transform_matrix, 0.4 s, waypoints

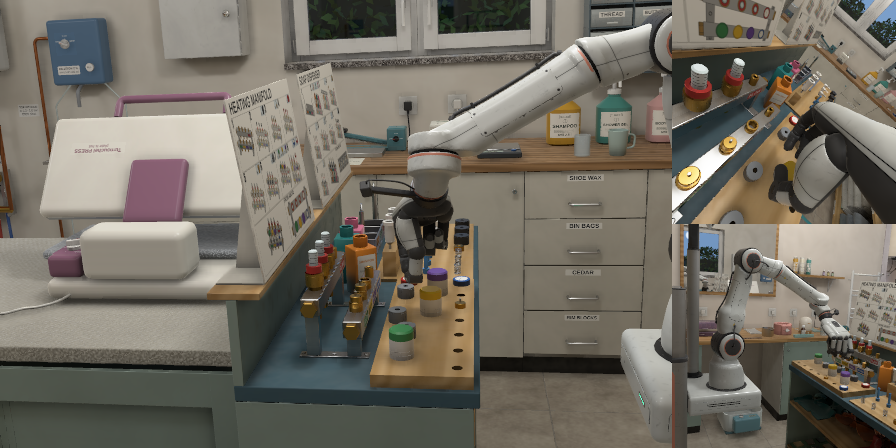R 574 -69 955, 3 0 -100, 22 -98 1, 15, tips 24 41 154, 24 93 156, 9 61 102, -14 58 87, -31 57 78. Base. Camera 450 1349 1435, 17 -95 -25, -98 -17 -5
matrix: 0.975 0.220 0.028 0.574 0.220 -0.975 0.001 -0.069 0.027 0.005 -1.000 0.955; gripper: 0.015; thumb: 0.024 0.041 0.154; index: 0.024 0.093 0.156; middle: 0.009 0.061 0.102; ring: -0.014 0.058 0.087; little: -0.031 0.057 0.078
base: 0.000 0.000 0.000

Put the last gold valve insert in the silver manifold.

matrix: 0.996 -0.093 0.000 0.490 -0.093 -0.996 -0.013 -0.111 0.001 0.013 -1.000 0.934; thumb: 0.024 0.041 0.155; index: 0.024 0.092 0.157; middle: 0.009 0.062 0.105; ring: -0.014 0.057 0.092; little: -0.030 0.055 0.084
